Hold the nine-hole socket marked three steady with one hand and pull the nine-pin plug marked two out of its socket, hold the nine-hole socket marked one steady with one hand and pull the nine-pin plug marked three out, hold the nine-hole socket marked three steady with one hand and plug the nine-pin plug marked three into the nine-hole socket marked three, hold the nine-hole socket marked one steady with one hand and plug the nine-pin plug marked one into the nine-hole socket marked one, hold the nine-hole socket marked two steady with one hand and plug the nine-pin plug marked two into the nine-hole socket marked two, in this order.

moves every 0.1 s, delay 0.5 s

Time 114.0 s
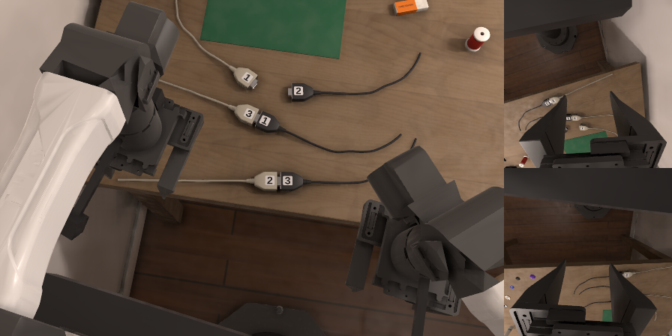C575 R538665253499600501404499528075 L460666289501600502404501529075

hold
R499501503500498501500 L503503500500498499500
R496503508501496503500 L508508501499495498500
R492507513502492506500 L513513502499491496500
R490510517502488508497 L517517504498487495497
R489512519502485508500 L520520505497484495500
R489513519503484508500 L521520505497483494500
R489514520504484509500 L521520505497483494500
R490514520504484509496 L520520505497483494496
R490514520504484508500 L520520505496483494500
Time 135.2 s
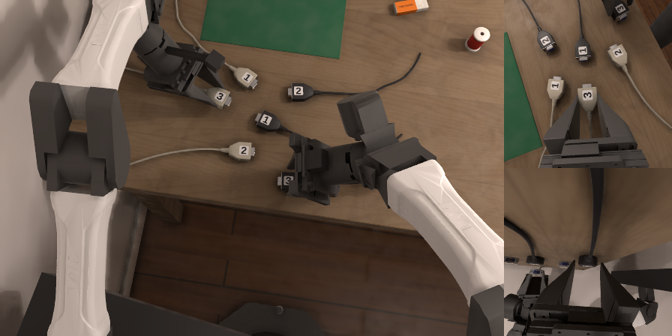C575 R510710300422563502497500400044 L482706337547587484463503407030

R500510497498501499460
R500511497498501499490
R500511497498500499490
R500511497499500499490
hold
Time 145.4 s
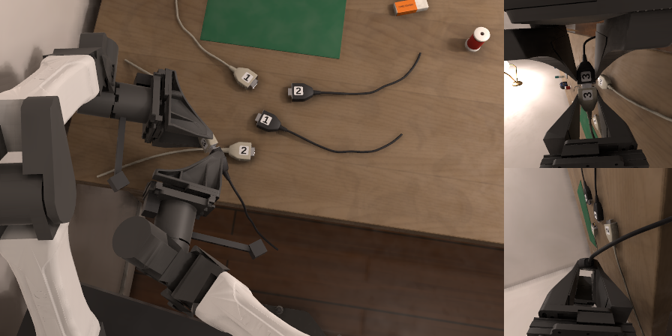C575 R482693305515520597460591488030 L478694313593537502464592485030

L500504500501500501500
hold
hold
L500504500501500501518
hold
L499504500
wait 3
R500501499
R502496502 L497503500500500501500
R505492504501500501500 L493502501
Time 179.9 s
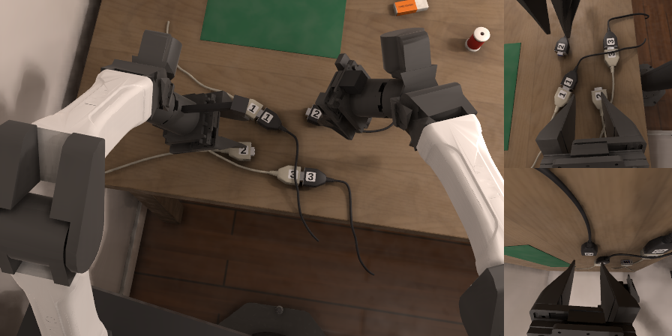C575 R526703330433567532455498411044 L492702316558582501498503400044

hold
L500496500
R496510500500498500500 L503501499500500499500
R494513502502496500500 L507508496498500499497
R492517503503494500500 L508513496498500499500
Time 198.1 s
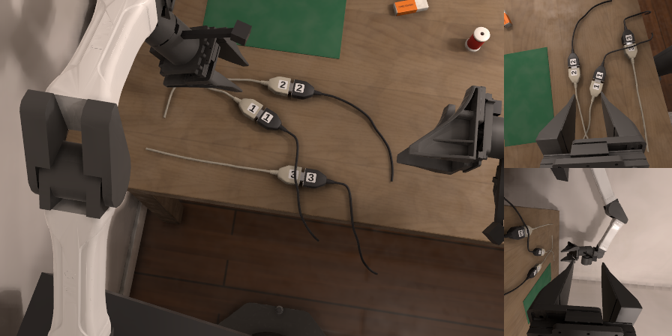C575 R547664300402495517504400494048 L492689340553584494484504401044

hold
hold
hold
hold
hold
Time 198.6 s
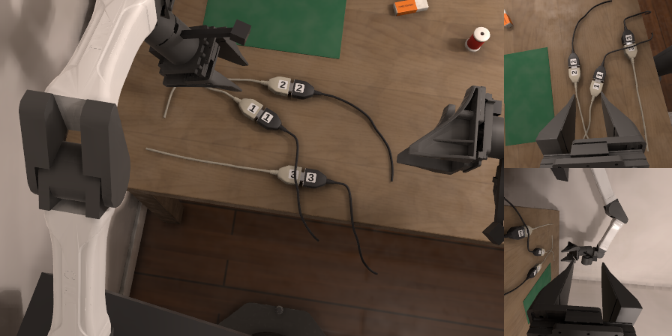C575 R547664300402495517504400494048 L492689340553584495484504401044

hold
hold
hold
hold
hold
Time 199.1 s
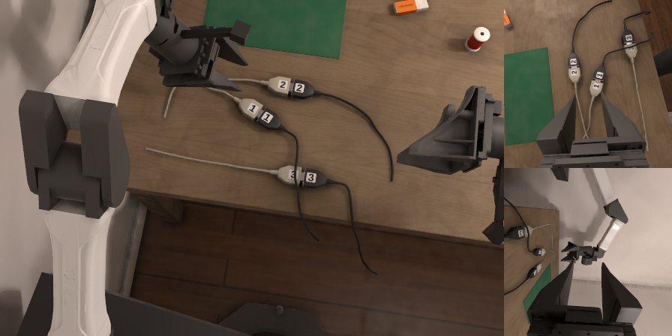C575 R547664300402495517504400494048 L492689340553584495484504401044

done
